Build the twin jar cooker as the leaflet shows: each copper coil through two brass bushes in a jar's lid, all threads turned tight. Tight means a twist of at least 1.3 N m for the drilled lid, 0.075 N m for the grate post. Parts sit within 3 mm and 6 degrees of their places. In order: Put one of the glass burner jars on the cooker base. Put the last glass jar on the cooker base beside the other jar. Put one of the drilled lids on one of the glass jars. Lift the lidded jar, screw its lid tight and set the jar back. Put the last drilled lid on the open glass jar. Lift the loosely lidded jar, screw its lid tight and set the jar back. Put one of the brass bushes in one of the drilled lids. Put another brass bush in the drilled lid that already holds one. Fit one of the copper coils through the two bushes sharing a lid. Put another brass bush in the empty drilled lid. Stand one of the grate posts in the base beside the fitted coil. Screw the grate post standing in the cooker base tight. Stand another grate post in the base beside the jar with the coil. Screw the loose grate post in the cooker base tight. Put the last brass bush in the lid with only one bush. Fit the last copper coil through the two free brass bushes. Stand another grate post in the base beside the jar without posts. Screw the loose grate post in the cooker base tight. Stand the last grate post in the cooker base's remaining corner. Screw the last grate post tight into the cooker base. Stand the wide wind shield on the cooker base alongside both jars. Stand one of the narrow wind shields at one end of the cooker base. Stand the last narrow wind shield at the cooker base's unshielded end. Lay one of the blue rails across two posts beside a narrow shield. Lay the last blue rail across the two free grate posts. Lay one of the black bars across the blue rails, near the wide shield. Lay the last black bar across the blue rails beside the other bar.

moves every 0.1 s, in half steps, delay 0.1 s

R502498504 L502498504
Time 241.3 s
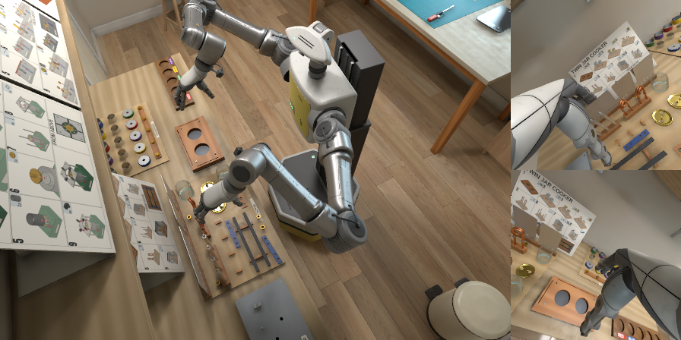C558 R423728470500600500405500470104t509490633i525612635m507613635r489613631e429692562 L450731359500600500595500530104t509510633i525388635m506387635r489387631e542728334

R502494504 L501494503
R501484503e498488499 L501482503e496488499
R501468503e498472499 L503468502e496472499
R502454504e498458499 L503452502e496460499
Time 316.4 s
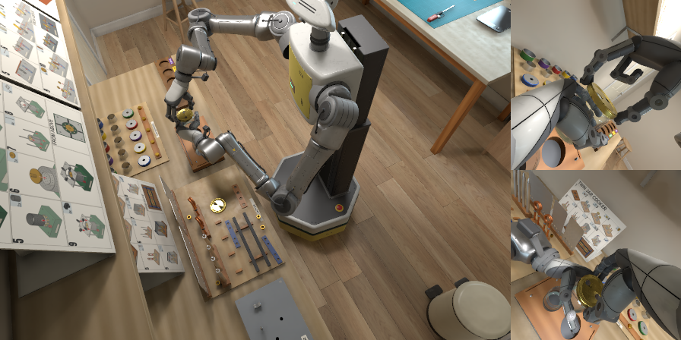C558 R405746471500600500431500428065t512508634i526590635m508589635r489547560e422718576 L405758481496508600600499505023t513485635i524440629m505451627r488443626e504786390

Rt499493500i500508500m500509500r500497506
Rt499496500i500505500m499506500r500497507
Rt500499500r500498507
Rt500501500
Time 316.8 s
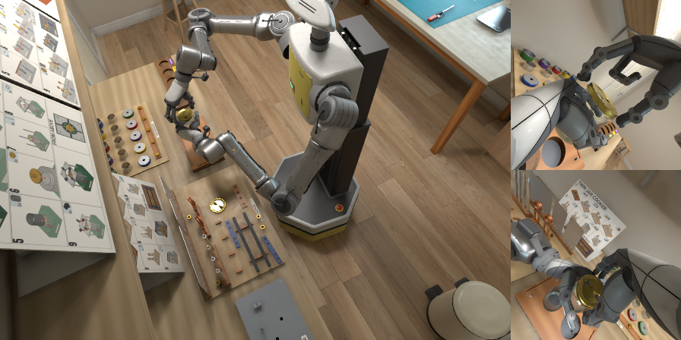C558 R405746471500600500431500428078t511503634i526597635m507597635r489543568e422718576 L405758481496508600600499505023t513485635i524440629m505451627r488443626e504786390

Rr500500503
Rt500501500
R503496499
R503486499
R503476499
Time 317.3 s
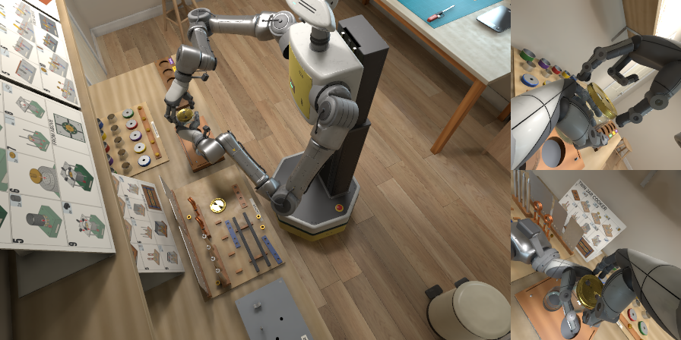C558 R405746471500600500431500428078t511504634i526597635m507597635r489543571e422718576 L405758481496508600600499505023t513485635i524440629m505451627r488443626e504786390

R503470499
R503474499
R503484499
hold
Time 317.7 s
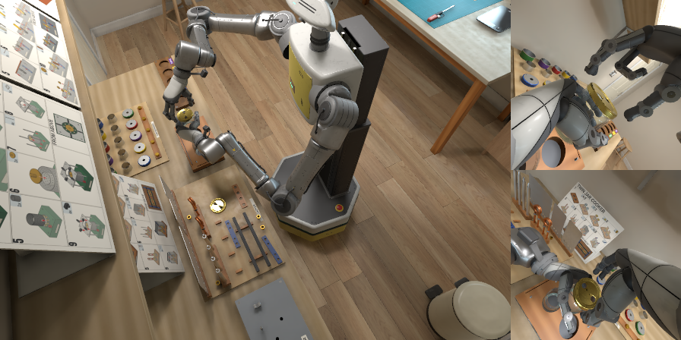C558 R405741471500600500431500428077t511504634i526597635m507597635r489543571e422714575 L405758481496508600600499505023t513485635i524440629m505451627r488443626e504786390

hold
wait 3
R504498498
hold
R504498498
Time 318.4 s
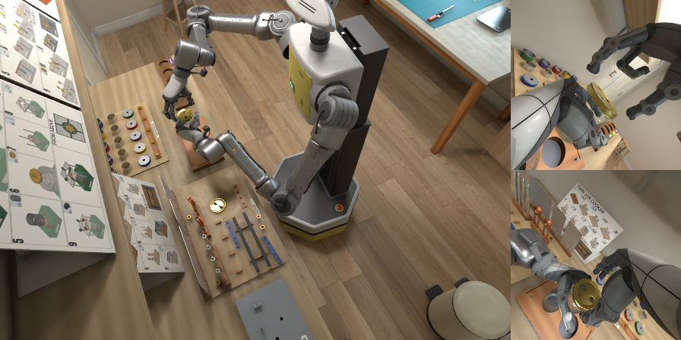C558 R405741471500600500431500428077t511504634i526597635m507597635r489543571e422714575 L405758481496508600600499505023t513485635i524440629m505451627r488443626e504786390

hold
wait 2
Rt500499500i499502500m500494499
Rt499495501i496507501m499476490
Rt498490500i493510500m499455467
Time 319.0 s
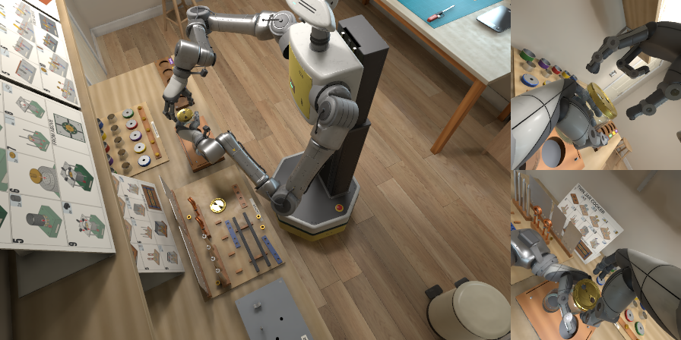C558 R405741471500600500431500428077t511504634i525598636m507596635r489543571e422714575 L405758481496508600600499505023t513485635i524440629m505451627r488443626e504786390

Rt498489499i493510499m500460452
Rt499492498i495507498
Rt499496499
Rm501499493
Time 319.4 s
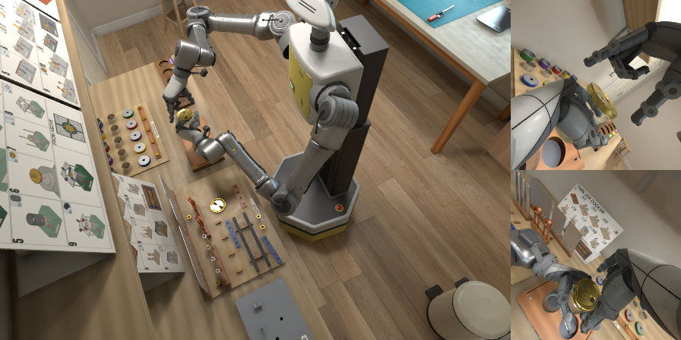C558 R405741471500600500431500428072t509491633i517612634m506547586r489543571e422714575 L405758481496508600600499505023t513485635i524440629m505451627r488443626e504786390

Rm500500495
hold
hold
hold
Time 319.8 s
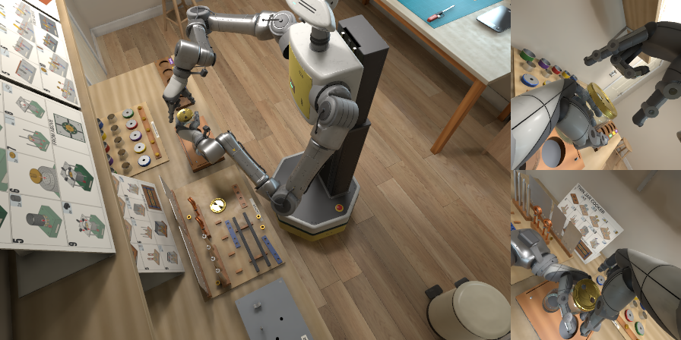C558 R405741471500600500431500428074t509490633i516612634m506547580r489543571e422714575 L405758481495508600600499505023t513485635i524440629m505451627r488443626e504786390

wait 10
R503498499500490500500t501505501i500493501
R503498499500478500500t502508501i500490501
R503500499498472499500t502510501i500489501
R503500499498472499500t502510500i500490500e506496516
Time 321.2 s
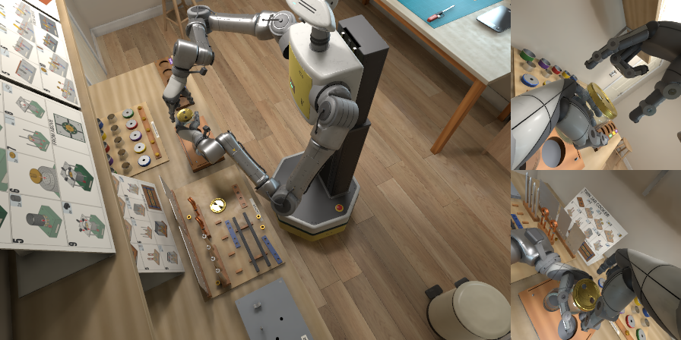C558 R405741470501600500440501420060t510498634i517602635m506547580r489543571e422714577 L405758481496508600600499505023t513485635i524440629m505451627r488443626e504786390

R503500499498472499500t502510499i500490497
R503500499500470500500t502510495i500490493
R504502501500470500500t502510493i499490491
R503500499500470500500t502509490i500491491
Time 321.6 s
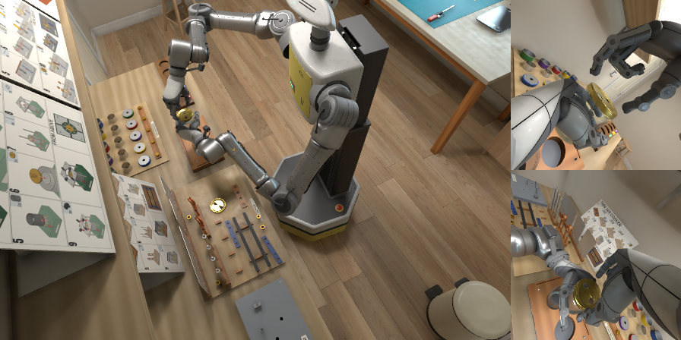C558 R405741470501600500456501410041t512511631i517589630m506547580r489543571e423713579 L405758481496508600600499505023t513485635i524440629m505451627r488443626e505786390

R503500499498472499500t502509493i500491495
R504500498498472499500t502509496i501491498
R504500501500470500500t501508499i500496500
R504500501500470500500i501496500
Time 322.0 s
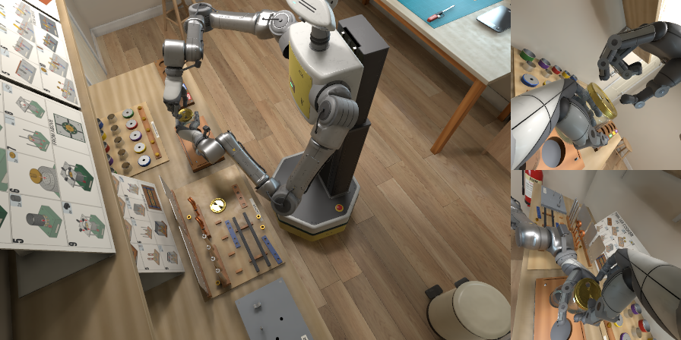C558 R405742471501600500478500402022t515524623i517576624m506547580r489543571e423713579 L405758481495508600600499505023t513485635i524440629m505451627r488443626e505786390

R503500499499470497500t500500501i500499500
R504500498499472497500t499499501i501492498m500500499r500500499
R504500498500472500500t500501499i500499500m501500500r500500501
R503500499500470500500t500505498i500498499
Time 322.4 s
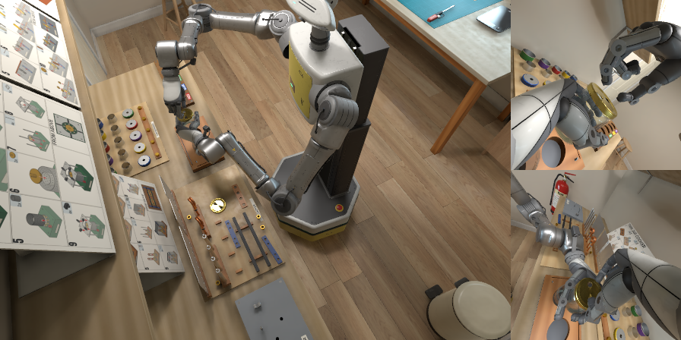C558 R406742470502600500499500400019t515524623i518572623m507547579r489543571e423714578 L405758481495508600600499505023t513485635i524440629m505451627r488443626e505786390

R503500499500470500500t501503499i500503501r500500501
R503500499501470498500
R504500501501472498500m499500500
R504500498500472500500
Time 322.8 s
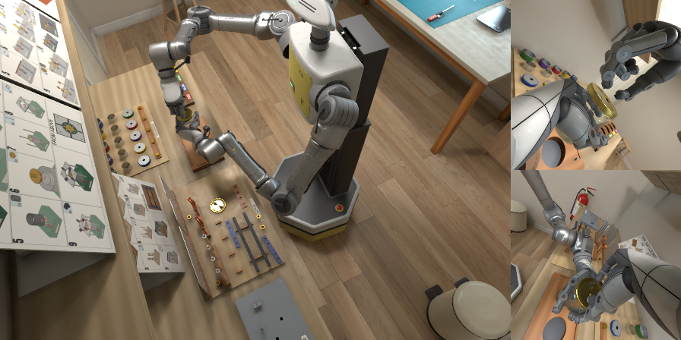C558 R406743471502600501520500402017t516527622i518574624m507547580r489543572e422714575 L405758481495508600600499505023t513485635i524440629m505451627r488443626e505786390

R503500499500474500500
R503500499500478500500
R503504499500486500500
R503510499
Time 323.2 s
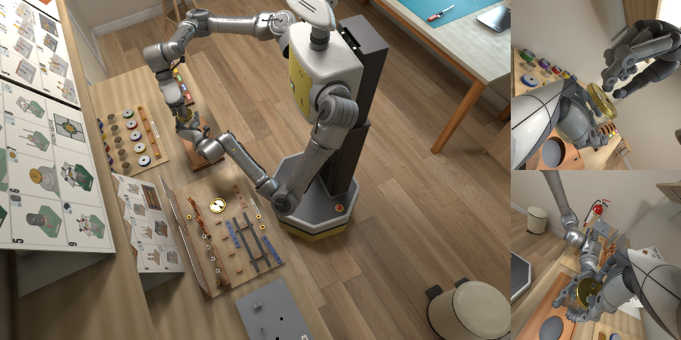C558 R406743470502600500535500406017t516527622i518575624m506547580r489543572e421715573 L405758481495508600600499505023t513485635i524440629m505451627r488443626e505786390

R504512501
R504512501
R504512501
R503512499
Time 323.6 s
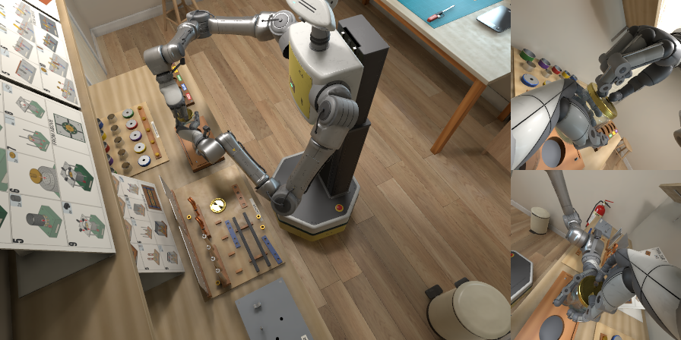C558 R406746471502600501536500407017t516527622i518574623m506547580r489543572e421717572 L405758481496508600600499505023t513485635i524440629m505451627r488443626e505786390

R503510499i499500500
hold
Ri499501501
hold
Rt500501500i500500501
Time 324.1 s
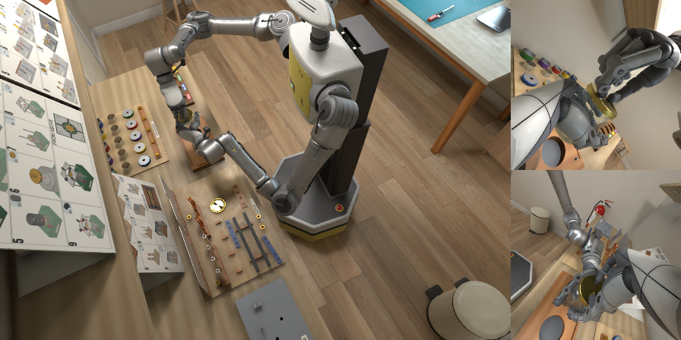C558 R406747470502600500536499407015t516528622i518573623m506546580r489543572e421717573 L405759481495507600600500505023t513485635i524440629m505451627r488443626e505786390

Rt500504500i500497501
Ri500497501
Rt500504501i500497501
Rt500504501i500497501
Rt500504500i500497501
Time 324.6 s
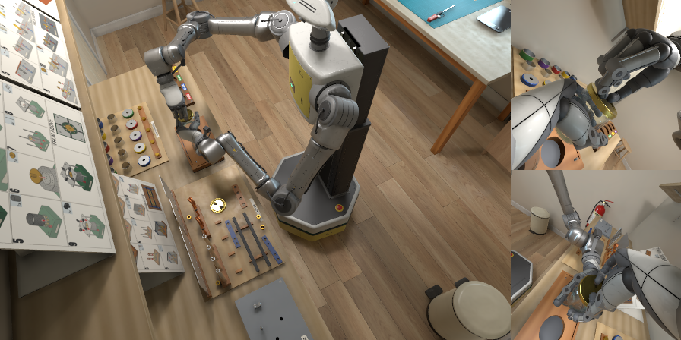C558 R406747470502600500536499407009t517532622i518569623m506546580r489543572e421717573 L405759481495507600600500505023t513485635i524440629m505451627r488443626e505786390

Rt501505500i500496501
Rt500501500i500496501
Ri500496501
Rt500502499i500499499
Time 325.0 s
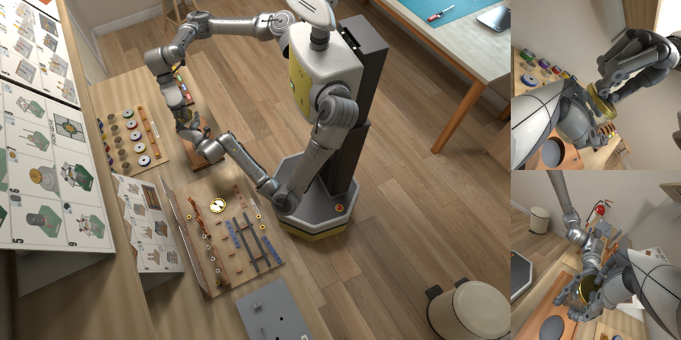C558 R406747470502600500535499406006t517534623i518566624m506546580r489543572e421717573 L405758481495508600600500505023t513485635i524440629m505451627r488443626e505786390

Rt501506498i501497498m500501500r500500499
Rt501509497i501494497m500500497r500500497
Rt501510497i501492497r500500497
Rt501510497m500500497r500500497
Rt501510497m500500497r500500497
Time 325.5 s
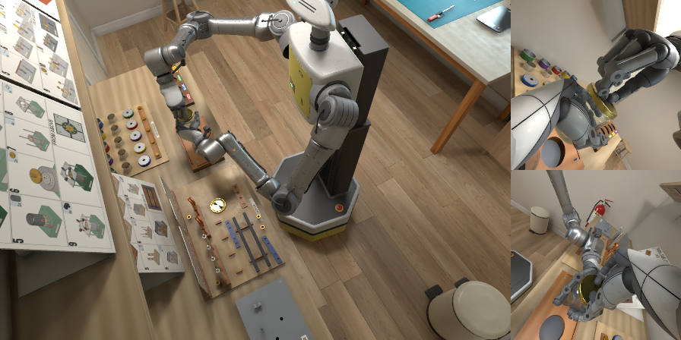C558 R406747470502600500535500406005t517535622i518566623m507547576r489543568e421717572 L405758481495508600600500505023t513485635i524440629m505451627r488444626e505786390

Rt501510497m500500497r500500497
Rt501510497m500500497r500500497
Rt501510497m500500497r500501497
R505508496503502499500
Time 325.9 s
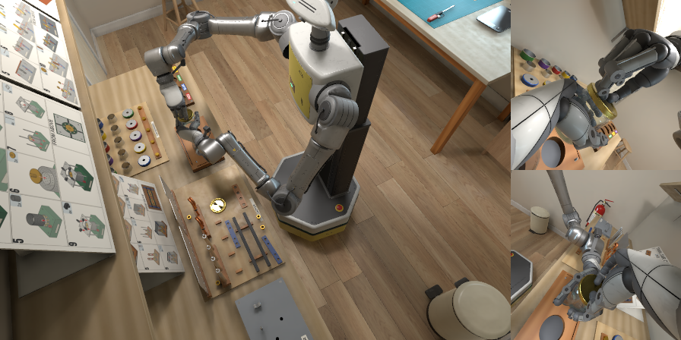C558 R406747471502600500535500407005t517535622i518566623m507547572r489544564e421717572 L405758481495508600600500505023t513485635i524440629m505451627r488444626e505786390

R505512493504504501500t501510497m500500497r500501497
R505514489506504499500
R505512486507506500500
R506510485507512500500t501510497i501494498m500501498r500501499
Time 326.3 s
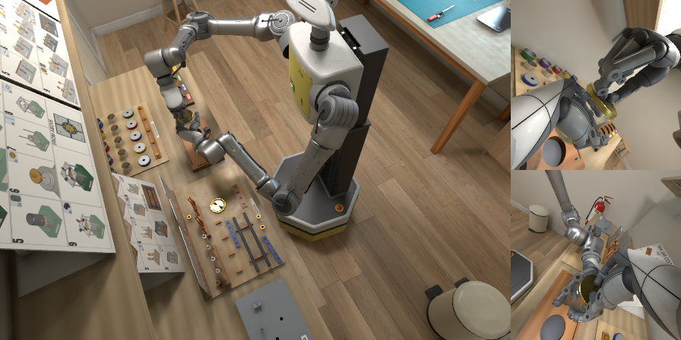C558 R406748469503600503533502406006t517533622i519565623m507547570r489545562e421717571 L405759481495507600600499505023t513485635i524440629m505451627r488444626e505786390

R506508487506518502500
R507506490503526502500
R506506495502530501500t502513497i500497499m500501499r500501499
R505508496502532501500
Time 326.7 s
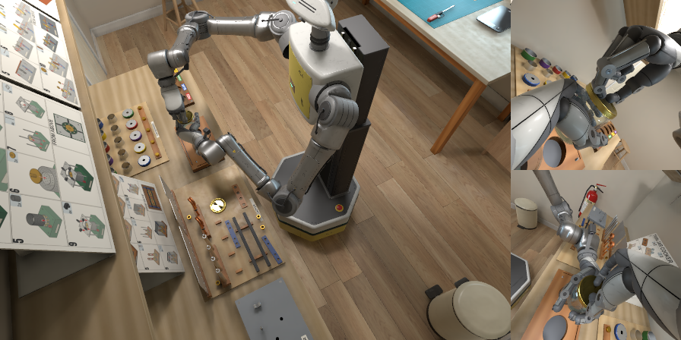C558 R406748468502600507517506402008t516531622i519562622m507548568r489546561e420716571 L405759480495506600600500505023t513485635i524440629m505451627r488443626e506786389

R505508496501532503500t502512498i500499500m500501500
R505508496501534503500
R505506496501534503500t502510498i500501500m500500502r500499502
R505506496501532503500m500499503r500499503
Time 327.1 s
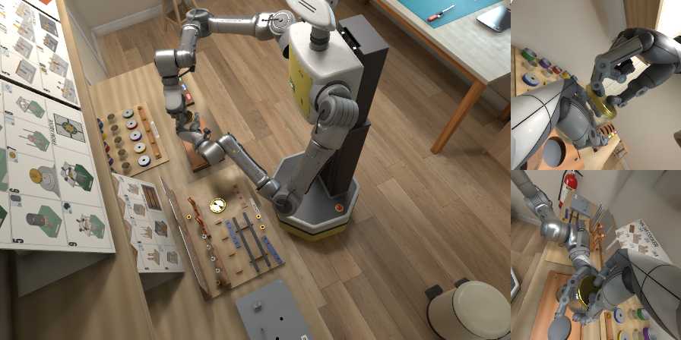C558 R406748468502600507494508400008t516531623i519562622m507549568r489546560e421715573 L405759480495506600600500505023t513485635i524440629m505451627r488443626e506786389

R506508495499532502500
R506508495499534502500m500499503r500499502
R508508496501534503500i499501501e500504500
R508506496501534503500e498500496
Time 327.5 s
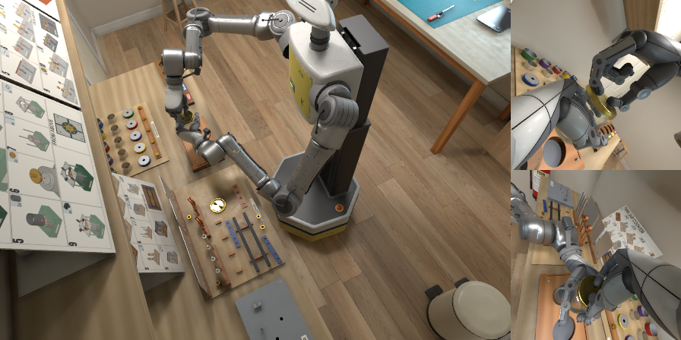C558 R406748468502600507471507405008t516531622i519562622m507547572r489545564e422715574 L405759480495506600600500505023t513485635i524440629m505451627r488444626e506786389

R508506496501530503500
R506506495500520500500t503510498
R506506495500510500500
hold
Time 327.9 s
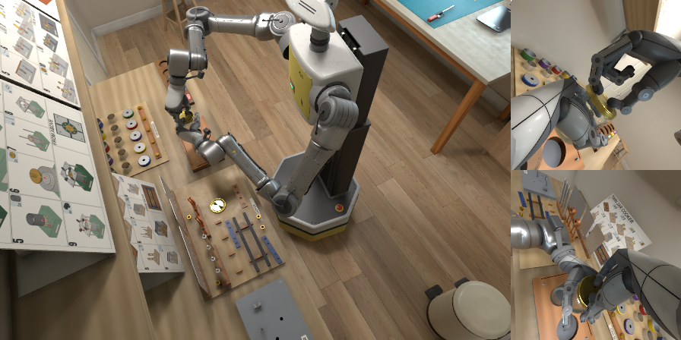C558 R406748468503600507458508409008t516531622i519562622m507547572r489545564e421714574 L405759480496506600600500504023t513486635i524441629m505451627r488444626e505787389

hold
R507510497499516502500
R507512497499530502500
R508512496501538503500i500499500r500500501
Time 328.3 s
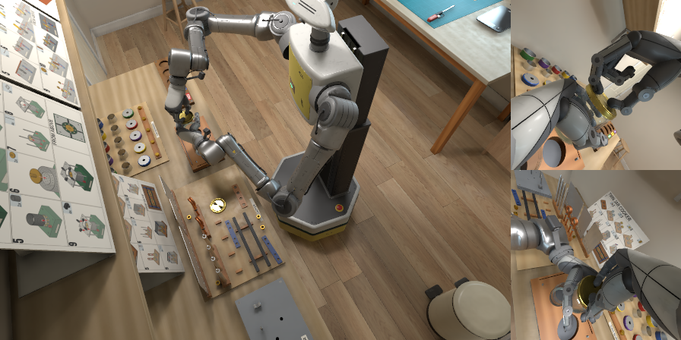C558 R406748468502600507450507414008t516531622i519562622m507547572r489545564e421715574 L405759480496506600600500504023t513486635i524441629m505451627r488444626e505787389

R506510495501540503500
R506510495501540503500
R508510496501536503500
R508510496501526503500
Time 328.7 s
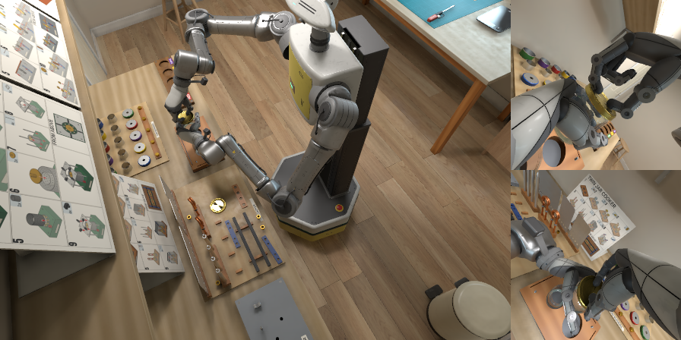C558 R405749468502600507431507428008t516530622i521561622m507547572r489545565e420716571 L405759480497505600600500503023t513486635i524441629m505452627r488444626e505786388

Li499507497
Li499509496
hold
Li499509496
R508512491501510498500
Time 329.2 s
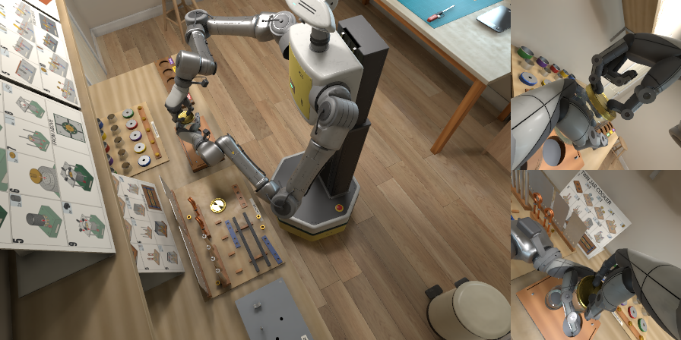C558 R405749468502600507430506429008t516530622i521561622m507547572r489545565e420716570 L405759480498505600600500502022t512486635i524443627m505452627r488444626e504785387

R510512490503512499500
R510512490503518499500
R508512491502524501500
R509512494499530502500
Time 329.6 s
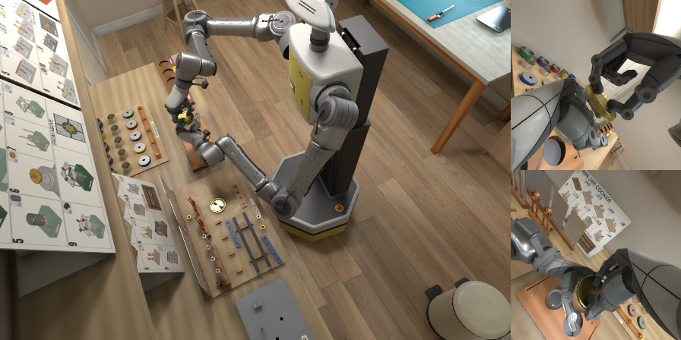C558 R405749468502600509427507432008t516529623i521560621m507547572r489545565e419715568 L405759479498504600600500502022t512487635i525444627m505452627r488444626e504784386

R509512494499530502500
R509512494500526500500
hold
Rt502513497i500500501m500501499r500501498
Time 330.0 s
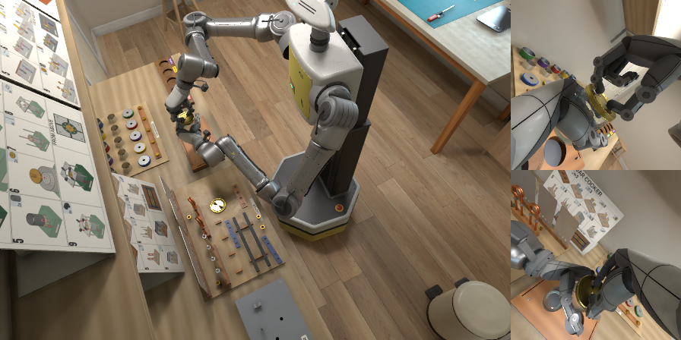C558 R405749468502600508419507441008t516530623i520560620m507547572r489545565e419716566 L405759479497505600600501503022t512486635i525444627m505452627r488444626e505786387

hold
R512510493498504499500t502514497i500499501m500500498
R510502507491494499500t500508501i498506506m500499501r500499501
R509492518484486499500t497488509i497517510m500499505r500498505
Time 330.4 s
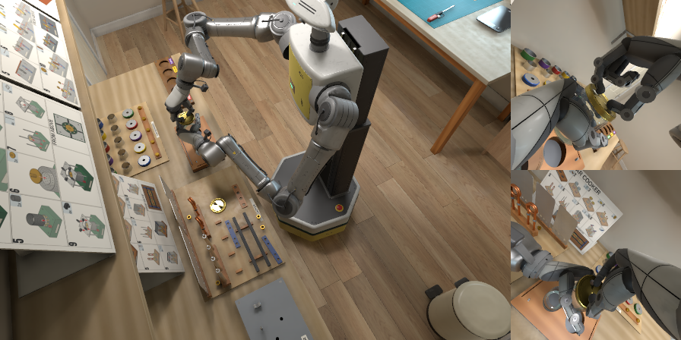C558 R405748468503600506420506440006t516532624i520561621m507548571r489545563e420716568 L405759479496504600600501504022t512486635i525444627m505452627r488444626e506787389

R506478519488490499500t496480509i497530513r500499506
R505468511496496499500t496477507i498530510r500499506
R504468501t496478502i498527505m500500505
R502470497t498486499i499526501r500500502
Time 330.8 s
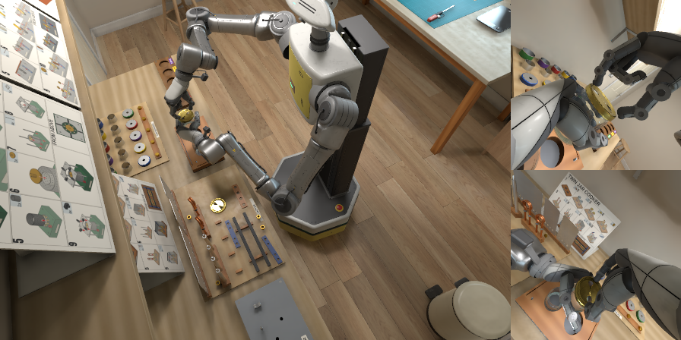C558 R406743471503600501424503435042t512511634i517591634m507547577r489543570e421714574 L405758481496507600600500504022t512486635i525443627m505452627r488444626e504787390

R502478497t499495499i499507500r500500501
Rt500501500i500496500
hold
R502498501i500496500
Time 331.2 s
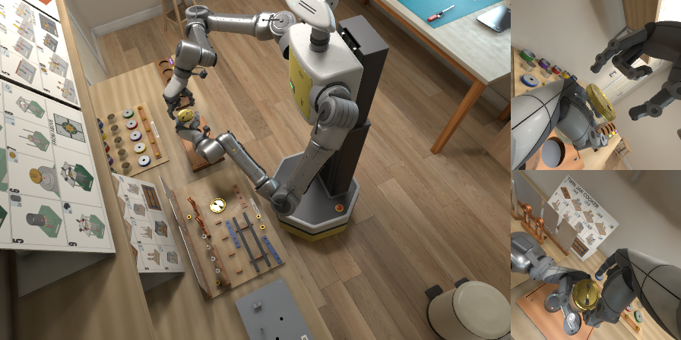C558 R406740471503600501424503436047t512508633i516595634m507547580r489543571e421712573 L405758481495508600600499505022t512486635i525443627m505452627r488444626e504787390

Ri500498500
hold
R503498499499498502500t501503497i500496497
R503500499497494501500t502507493i500493493
R504504501497490501500t502509491i500491491
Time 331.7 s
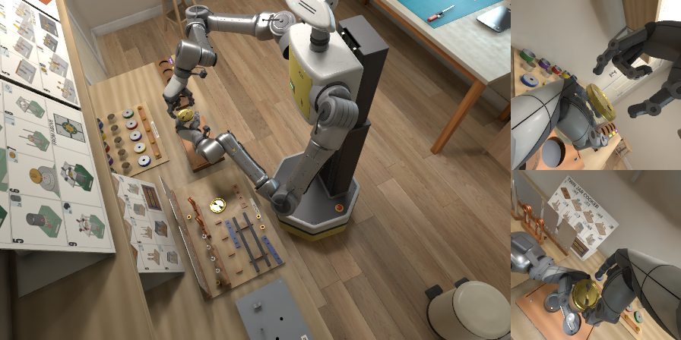C558 R406740471503600500425502434039t513512630i516589631m507547580r489543571e421713574 L405758481496508600600499505022t512486635i525443627m505452627r488444626e504787390

R504504501497486501500t502509493i500491493
R503504499497486501500t502509496i501491496
R503504499497486501500t502507498i501495499
R503506499497486501500t501505499i501497500
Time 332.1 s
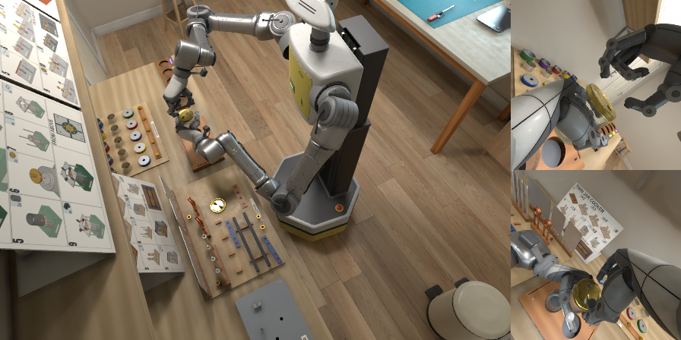C558 R406742471503600499431501427023t515524622i517578623m507547580r489543571e422714576 L405758481495508600600499505022t512486635i525443627m505452627r488444626e504787390

R504504501497486501500i500497500
R504504501497486501500t498495503i500496499
R504504501497486501500t500506498i502487496m500500498r500500498
R503506499497488501500t500503499i500499500m500500501r500500501
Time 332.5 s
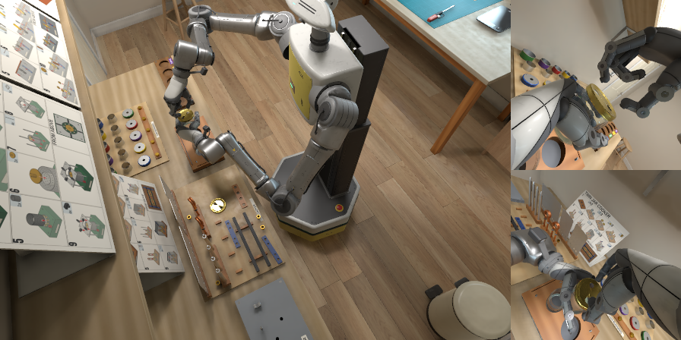C558 R406743471502600497439499421019t515524623i518571622m507547579r489543571e423716579 L405758481495508600600499505022t512486635i525443627m505452627r488444626e504787390

R503504499497490501500m500500501r500500501
R503504499r500500501
R504508498500496500500
R504512498
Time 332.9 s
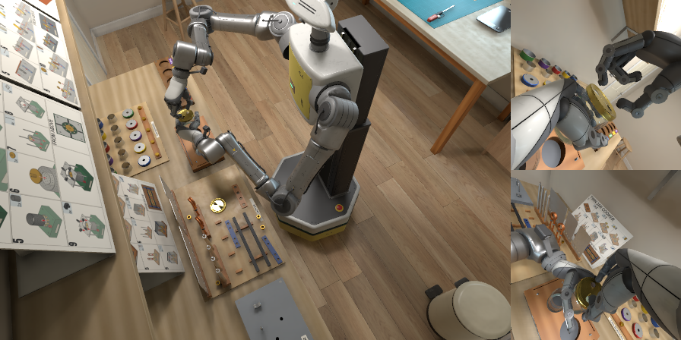C558 R406744471502600496443498418017t516527622i517574623m507547580r489543572e424717580 L405758481495508600600499505022t512486635i525443627m505452627r488444626e504787390

R503514499
R503512499
R504512501e502506501
R506510499e500502500
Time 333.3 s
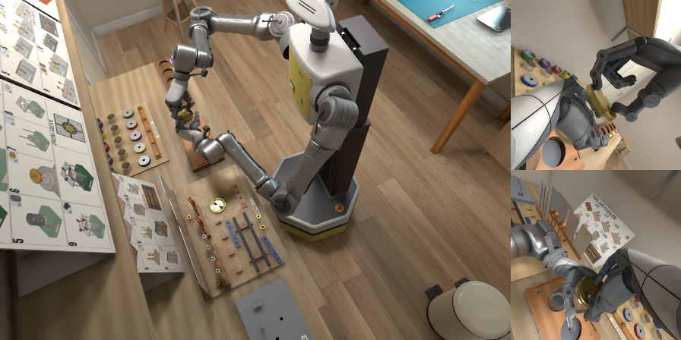C558 R406747471502600496444498417017t516527622i518573623m507547580r489543572e424719580 L405759481495508600600499505022t512486635i525443627m505452627r488444626e504787390

Ri500501501
hold
hold
Rt500499501
Rt500502501i500498501
